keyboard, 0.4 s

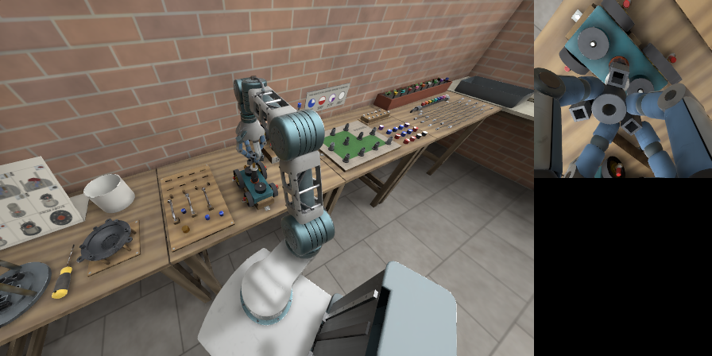R -64 481 599, 1 100 0, -47 0 88, 52, tips 0 -40 157, 15 0 156, 0 31 156, -19 0 156. Base. Head -54 46. Camera 1559, 0 72 69, 100 0 0

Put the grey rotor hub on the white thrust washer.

> a1 f9 e1 x15
